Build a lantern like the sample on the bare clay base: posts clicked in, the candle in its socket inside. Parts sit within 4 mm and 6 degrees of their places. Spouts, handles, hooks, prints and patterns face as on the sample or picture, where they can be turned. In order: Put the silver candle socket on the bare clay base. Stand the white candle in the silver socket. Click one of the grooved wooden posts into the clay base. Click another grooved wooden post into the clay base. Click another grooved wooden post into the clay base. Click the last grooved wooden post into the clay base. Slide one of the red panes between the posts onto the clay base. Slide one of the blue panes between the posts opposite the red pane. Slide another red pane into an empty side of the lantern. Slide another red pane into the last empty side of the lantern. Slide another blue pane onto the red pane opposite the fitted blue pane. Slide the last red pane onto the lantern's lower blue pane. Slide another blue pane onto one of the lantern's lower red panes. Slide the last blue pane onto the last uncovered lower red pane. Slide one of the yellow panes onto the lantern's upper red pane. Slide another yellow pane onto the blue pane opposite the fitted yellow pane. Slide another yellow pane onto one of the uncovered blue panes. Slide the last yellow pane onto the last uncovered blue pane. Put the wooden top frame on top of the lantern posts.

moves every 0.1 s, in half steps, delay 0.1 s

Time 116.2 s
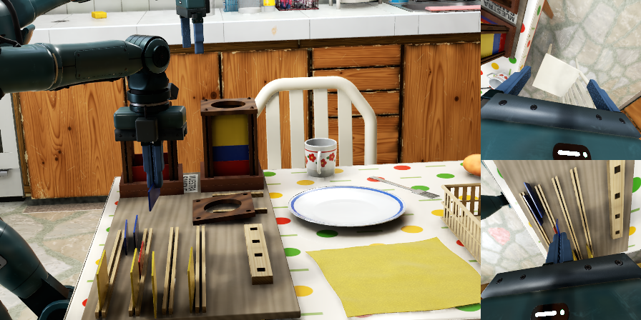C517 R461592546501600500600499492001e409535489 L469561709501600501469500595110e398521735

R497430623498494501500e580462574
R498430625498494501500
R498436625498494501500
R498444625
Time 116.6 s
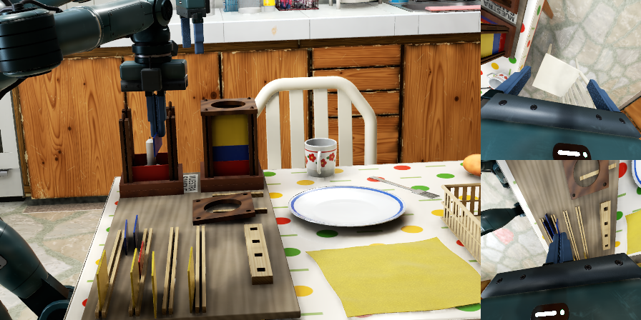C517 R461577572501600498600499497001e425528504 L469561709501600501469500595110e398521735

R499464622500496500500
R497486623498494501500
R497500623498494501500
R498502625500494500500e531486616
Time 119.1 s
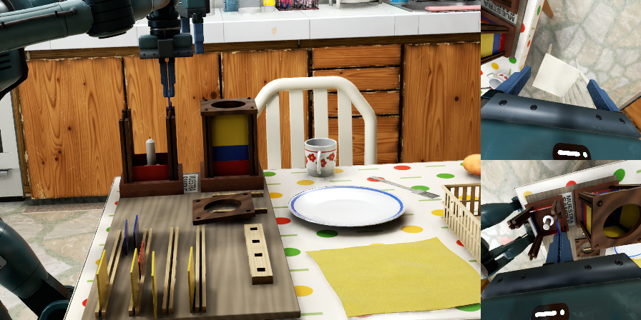C517 R459576643501600495600499508001e441524573 L469561709501600500469500595110e398521735

R500510500
R500508500
R500506500
R501504502502500499500
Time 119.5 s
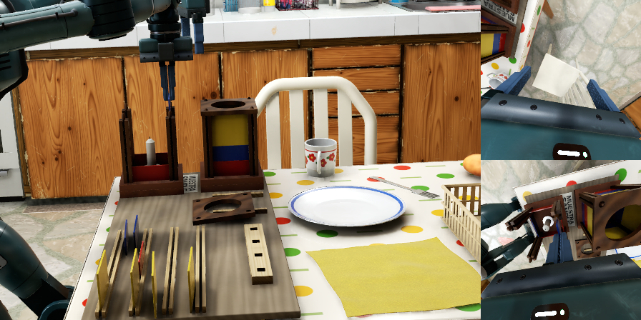C517 R459578643501600495600499508001e441525573 L469561709501600501469500595110e398521735

R501504502
R500504500506500500500
R499506498506500500500
R501506498506500500500
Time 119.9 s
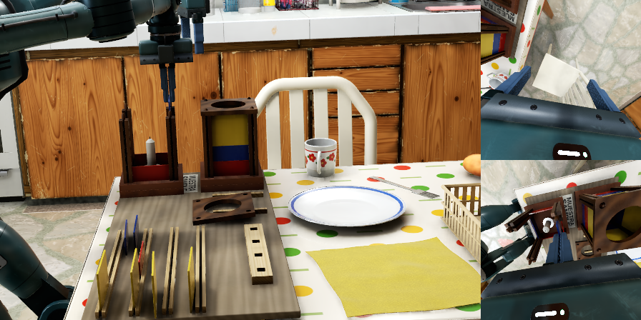C517 R459579643501600498600499508001e441525572 L469561709501600500469500595110e398521735

R499506498504500501500
hold
R500500500
hold
hold
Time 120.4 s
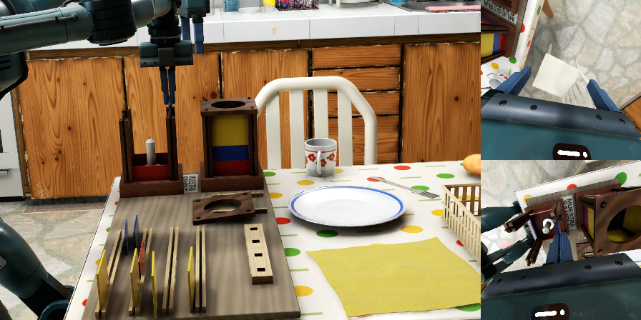C517 R459580643501600501600499508001e442526569 L469561709501600500469500595110e398521735

R500514500
R500532500
R500554500
R500568500
R499574498
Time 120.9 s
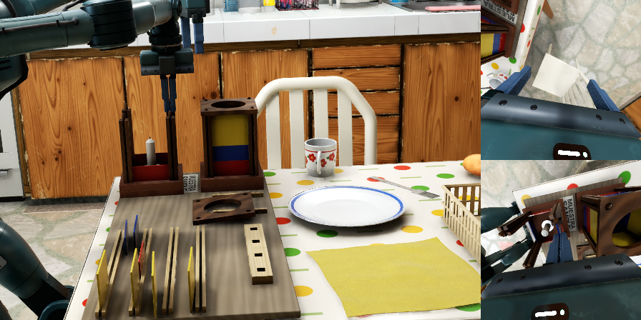C517 R459586643501600501600499508001e442529570 L469561709501600501469500595110e398521735

R499570498
R499558498
R500542500
R500524500
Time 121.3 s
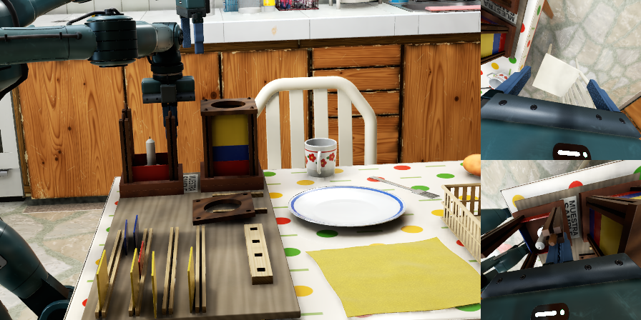C517 R459601643501600501600499508001e442537570 L469561709501600500469500595110e398521735

R500510500
hold
hold
R500500500500500500512
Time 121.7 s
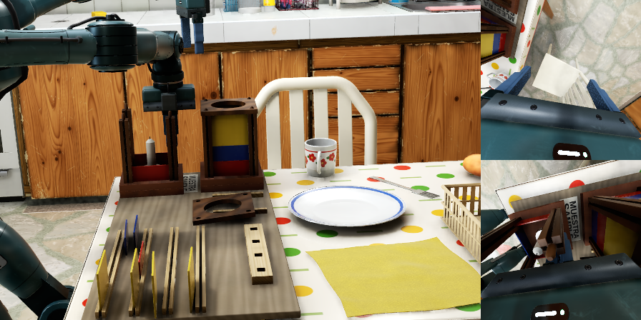C517 R459604643501600500600499508001e442539570 L469561709501600500469500595110e398521735

hold
hold
R500500500
R500496500
R500480500
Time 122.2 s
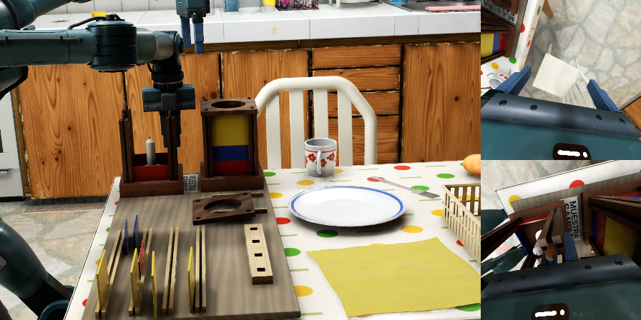C517 R459604643501600500600499508013e442539570 L469561709501600501469500595110e398521735

R500456500
R500424500
R498400494
R489400476
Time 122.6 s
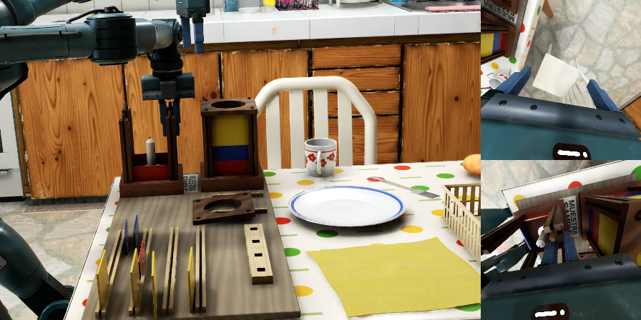C517 R459595643501600501600499508013e443534570 L469561709501600500469500595110e398521735

R481416451
R472450418
R469478392499502502500
R472496377
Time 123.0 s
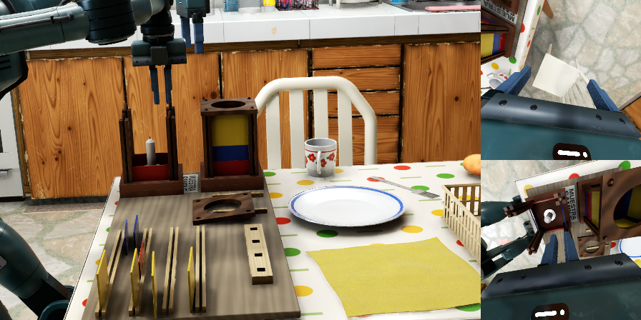C517 R456577633501600501600499508013e443525558 L469561709501600500469500595110e398521735

R477500374
R485502372
R491502372
R495508371498502501500e452504380
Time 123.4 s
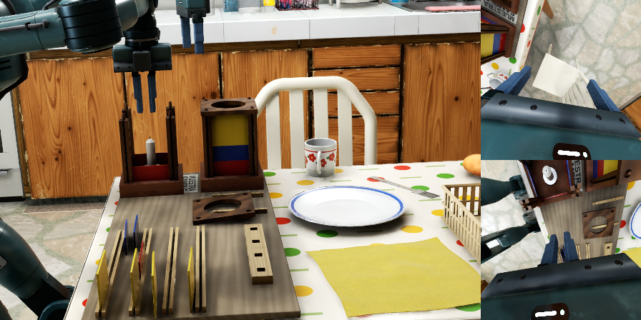C517 R451577607501600501600499507013e440525532 L469561709501600500469500595110e398521735

R499516370
R503536369
R505558370
R507566372501502502500
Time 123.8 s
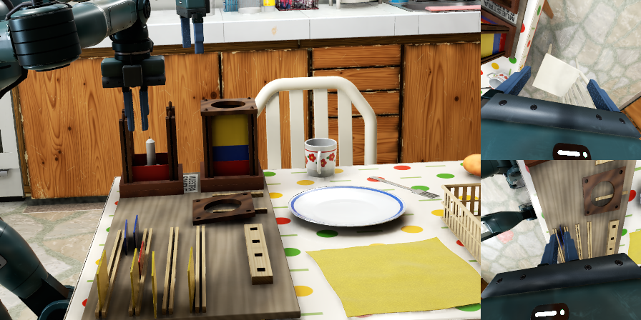C517 R450580579501600500600499506013e428528508 L469561709501600500469500595110e398520735

R509568371
R514568372
R515568376
R513568391498502499500e436510461
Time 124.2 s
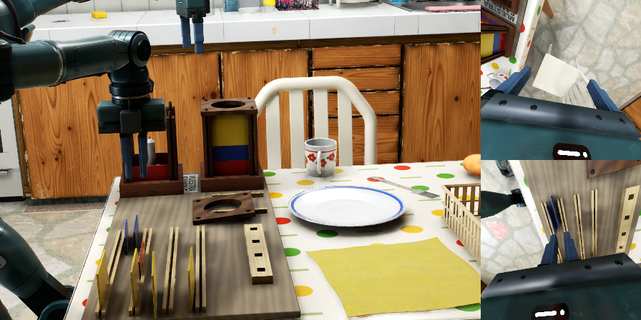C517 R452595552500600501600500506013e410535490 L469561709501600500469500595110e398520735

R512566412
R509558448
R502550477
R501530496
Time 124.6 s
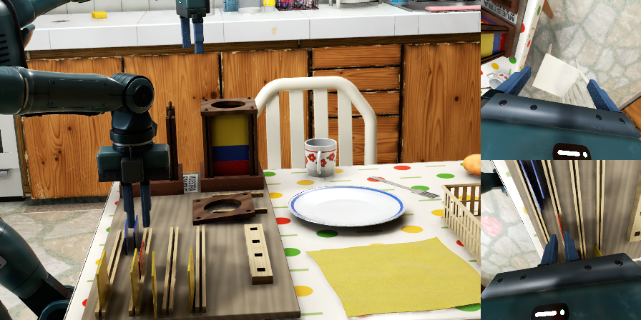C517 R454609533501600500600499505013e400538484 L469561709501600500469500595110e398521735

R500514500
hold
hold
hold
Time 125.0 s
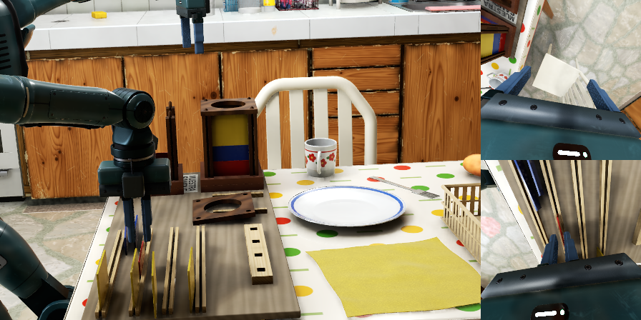C517 R455613532501600499600499505013e400539484 L469561709501600501469500595110e398520735

R501518502
R503534503
R502534501
R501522502500500500487
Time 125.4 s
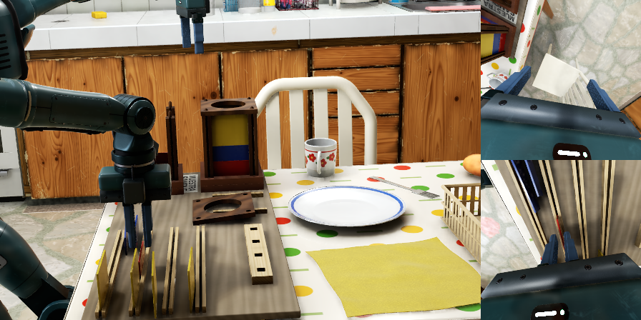C517 R455616533501600499600499505013e401540485 L469561709501600501469500595110e398520735

R500510500
hold
hold
hold
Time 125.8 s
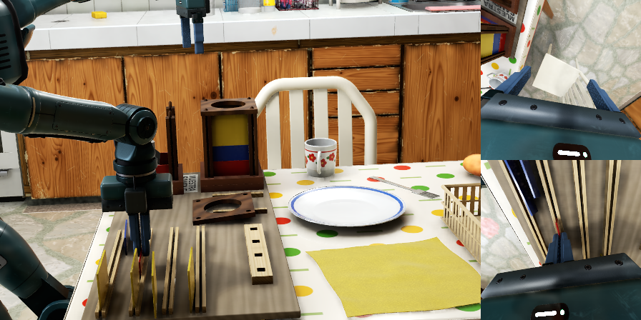C517 R455619533501600499600499505002e402541485 L469561709501600501469500595110e398520735

hold
R500496500
R500482500
R500464500
R500446500
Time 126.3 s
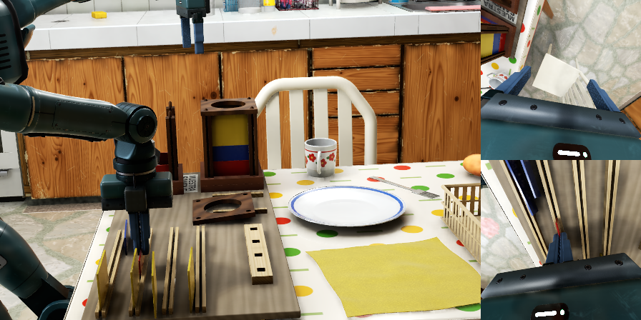C517 R455618533501600499600499505001e401541485 L469561709501600501469500595110e398520735

R501434502
R500428506
R496430518
R491430546
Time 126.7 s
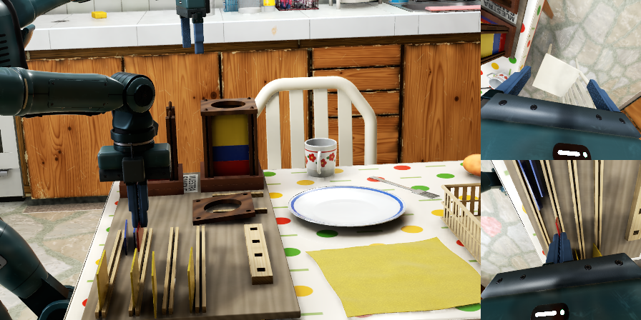C517 R455605533501600499600499505001e400538484 L469561709501600501469500595110e398520735

R487430578500498500500e543476522 Le498500501
R482428604e564470539
R479428617498498501500
R476430622
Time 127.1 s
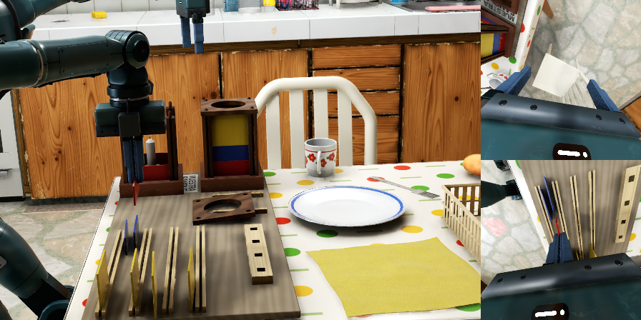C517 R452590548501600499600499506001e407533488 L469561709501600501469500595110e398520735

R476432622498500501500
R478436622
R478444622e571454597
R479466624500498500500
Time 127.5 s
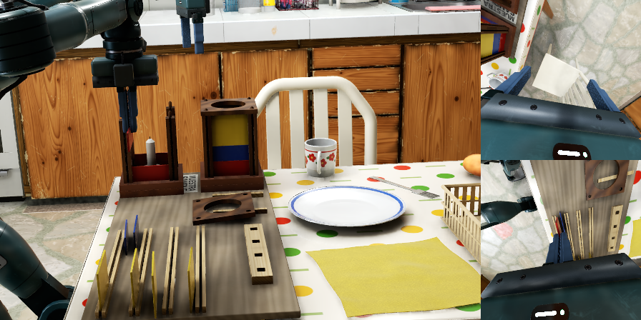C517 R448575574501600498600499506001e425526504 L469561709501600501469500595110e398520735

R479486624498498501500
R476498622
R476502622
R478502622500498500500
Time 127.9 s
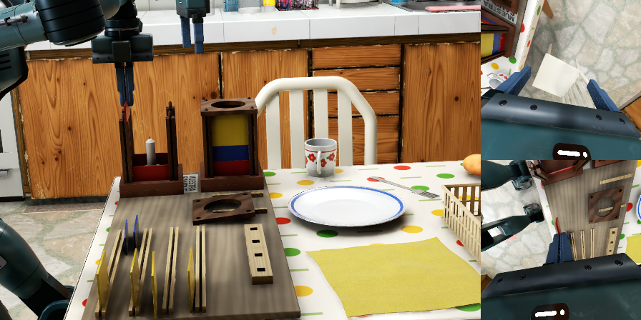C517 R443570601501600497600499507001e438520528 L469561709501600501469500595110e398521735

R478500622
R478500620
R480500613499498498500
R484500589
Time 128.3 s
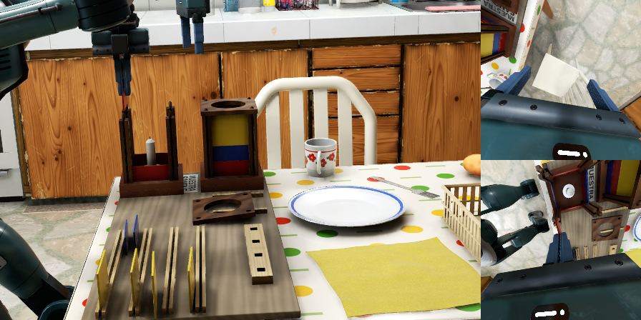C517 R438570627500600496600500508001e442518554 L469561709501600501469500595110e398521735

R490502563
R496508532
R501514510500500500500
R502514499
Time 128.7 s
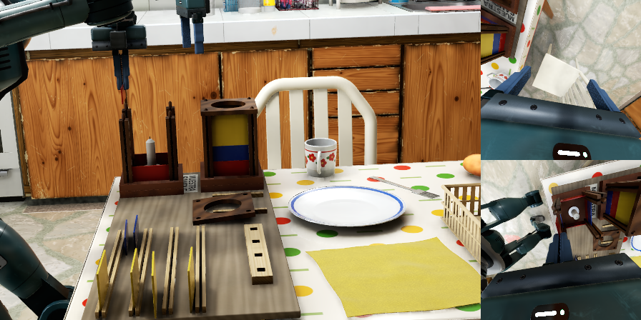C517 R435571641501600496600499508001e441518569 L469561709501600501469500595110e398521735

R501512498
hold
R500502500
hold
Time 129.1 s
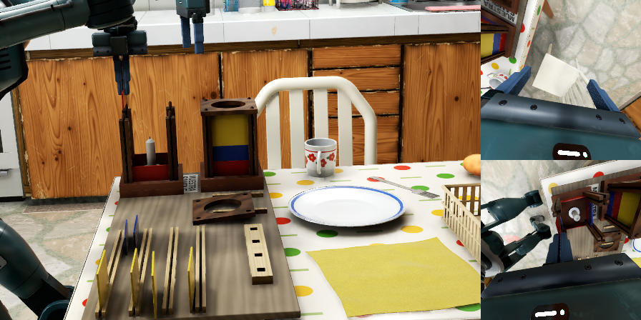C517 R435574641501600495600500508001e441519569 L469561709501600501469500595110e398521735

hold
R500502500
R499504502
R499508502
R500510500
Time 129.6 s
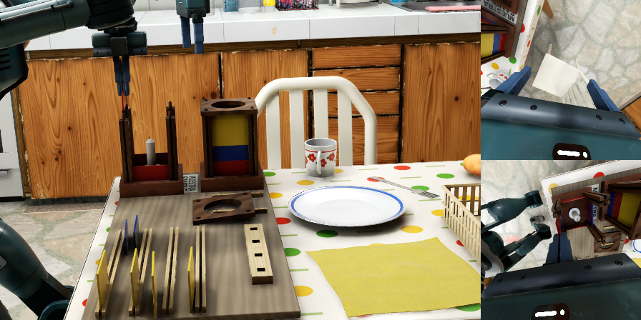C517 R435574641501600495600500508001e441520569 L469561709501600501469500595110e398521735

R500510500
R500508500
R500508500
R500510500
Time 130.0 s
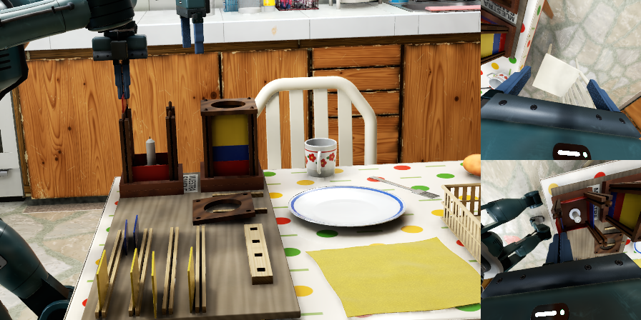C517 R435576641501600495600500508001e441521569 L469561709501600501469500595110e398521735

R500510500
R500508500
R500506500502500499500
R499504502
